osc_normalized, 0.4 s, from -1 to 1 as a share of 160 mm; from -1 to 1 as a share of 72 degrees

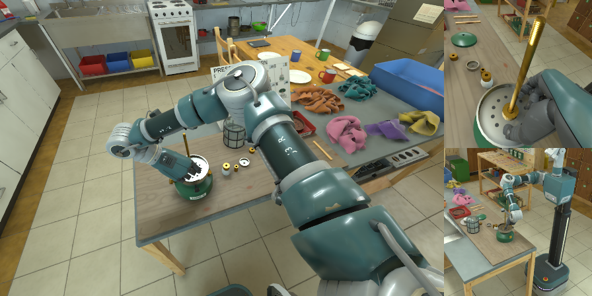R 497 -45 131, 30 -30 -91, -72 -69 -1, 32, tips 15 14 124, 15 79 126, 6 43 74, -10 41 66, -21 40 59. Base. Head -20 48. Camera 129 -28 623, 63 -23 -74, -34 -94 0

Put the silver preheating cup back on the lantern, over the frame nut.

[0.009, -0.017, 0.028, -0.006, 0.001, 0.676, 0.33, 0.000, 0.000, 0.000, 0.000, 0.000, 0.000, 0.000, 0.000, 0.000, 0.000, 0.000, 0.000, 0.000, 0.000, 0.000, 0.000, 0.000, 0.000, 0.000, 0.000]
